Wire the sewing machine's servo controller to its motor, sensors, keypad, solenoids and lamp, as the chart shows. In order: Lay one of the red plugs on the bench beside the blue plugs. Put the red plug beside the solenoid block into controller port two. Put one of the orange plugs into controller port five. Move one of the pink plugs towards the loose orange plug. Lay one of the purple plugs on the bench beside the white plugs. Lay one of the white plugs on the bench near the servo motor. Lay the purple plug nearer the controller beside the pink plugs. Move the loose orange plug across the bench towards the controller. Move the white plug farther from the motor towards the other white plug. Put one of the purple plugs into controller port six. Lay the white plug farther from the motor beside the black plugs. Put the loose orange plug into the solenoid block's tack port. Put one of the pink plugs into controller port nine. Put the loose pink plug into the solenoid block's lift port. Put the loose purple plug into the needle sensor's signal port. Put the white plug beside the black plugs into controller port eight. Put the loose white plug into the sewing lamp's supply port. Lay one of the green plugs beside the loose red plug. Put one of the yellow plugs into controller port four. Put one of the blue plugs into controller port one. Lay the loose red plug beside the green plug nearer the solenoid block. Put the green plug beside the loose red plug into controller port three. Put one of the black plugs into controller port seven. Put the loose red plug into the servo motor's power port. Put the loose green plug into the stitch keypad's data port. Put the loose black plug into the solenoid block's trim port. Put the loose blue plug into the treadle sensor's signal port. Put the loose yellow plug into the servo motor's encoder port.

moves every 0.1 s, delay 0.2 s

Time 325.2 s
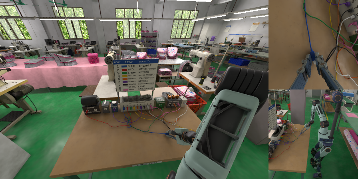C532 R570671356475576560501438578013e576532306 E494532

R500501498506500500500
R500500499502500500500
hold
hold
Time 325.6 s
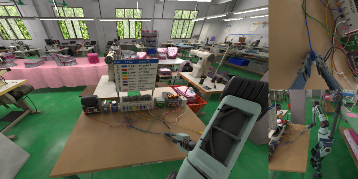C532 R570672354476565572500426567013e584539307 E494532

R500500501500500500510
R499499502500500500504
hold
R500500499499499500500
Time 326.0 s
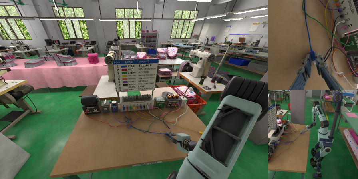C532 R570672354476565572500426567014e584539307 E494532

R500500498495499500500
R500499498491500501500
R499499498487500501500
R499499497484500500500
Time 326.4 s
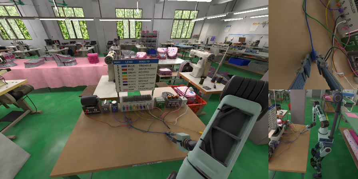C532 R570672354476569569500429571017e580536306 E494532

R500499498482500500500
R500499498482500500500
R501499499482500500500
R500498500482500499500
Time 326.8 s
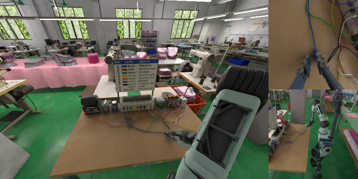C532 R570671353475583550500448585017e571528305 E494532

R500490502483501498500
R499481504484502495517
R497482504486504488500e450486505
R494489505488504482500e450489504
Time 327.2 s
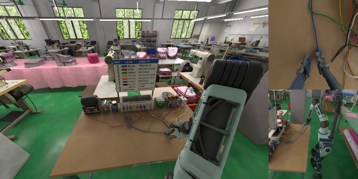C532 R570670353476592531500468595017e561525307 E494532

R494493505490504480500e446495506
R494494506492503480500e440502509
R494494505492502481500e438507511
R494494505492502481500e434513512
